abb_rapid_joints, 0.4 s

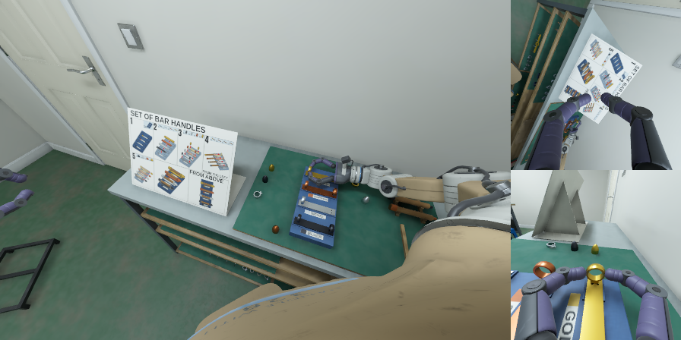R joints 16 60 -59 56 20 57 150, 428 -429 868, 70 68 -20, 71 -71 6, 25, tips 0 -21 130, 0 20 130. L joints 121 71 -108 119 -46 7 -46, 462 271 1130, 55 -51 -67, 77 0 64, 14, tips 0 16 146, 0 -15 147. Torso joints 544. Base. Head -26 49. Camera 88 -35 1411, 59 -29 -75, -44 -90 0
T_ROB_R: MoveAbsJ [15.9,60.2,-58.8,55.9,19.9,56.8,149.7], vmax, fine, tool0;
T_ROB_R: g_MoveTo 24.6;
T_ROB_R: Set_thumb [0.0,-21.4,130.4];
T_ROB_R: Set_index [0.0,19.9,130.4];
T_ROB_L: MoveAbsJ [120.7,70.9,-107.8,118.9,-46.3,6.5,-46.4], vmax, fine, tool0;
T_ROB_L: g_MoveTo 13.8;
T_ROB_L: Set_thumb [0.0,15.6,145.8];
T_ROB_L: Set_index [0.0,-14.8,146.7];
Set_torso [544.3];
Set_base [0.0,0.0,0.0];
Set_head [-25.9,48.7];

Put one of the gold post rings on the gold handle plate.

T_ROB_R: MoveAbsJ [16.1,59.4,-58.7,54.6,19.7,57.4,149.4], vmax, fine, tool0;
T_ROB_R: g_MoveTo 9.6;
T_ROB_R: Set_thumb [0.0,-19.0,129.6];
T_ROB_R: Set_index [0.0,16.3,129.6];
T_ROB_L: g_MoveTo 13.7;
T_ROB_L: Set_thumb [0.0,15.7,145.8];
T_ROB_L: Set_index [0.0,-14.6,146.9];
Set_base [-0.1,-0.1,0.0];
